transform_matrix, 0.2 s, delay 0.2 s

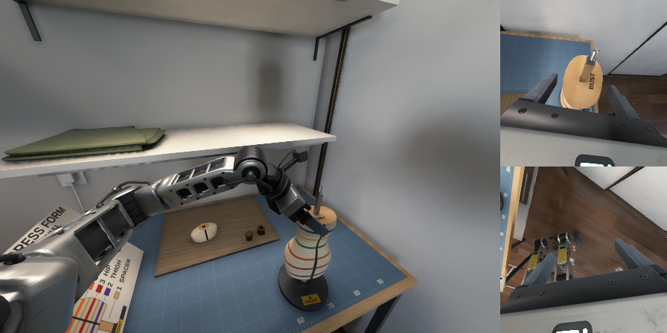R 288 -337 1061, 0 0 -100, 0 -100 0, 110. L 480 65 1030, 43 -57 -70, -80 -60 -1, 94. Base. Head 28 24. Camera 122 43 1305, 81 43 -41, 47 -88 0
right matrix: 1.000 0.000 0.000 0.288 0.000 -1.000 0.000 -0.337 0.000 0.000 -1.000 1.061; gripper: 0.110
left matrix: 0.413 -0.801 0.434 0.480 -0.560 -0.599 -0.573 0.065 0.719 -0.007 -0.695 1.030; gripper: 0.094
base: 0.000 0.000 0.000
head: 0.489 0.417

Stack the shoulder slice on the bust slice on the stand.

left matrix: 0.394 -0.860 0.323 0.446 -0.641 -0.510 -0.574 0.115 0.659 0.019 -0.752 1.022; gripper: 0.110
head: 0.490 0.419
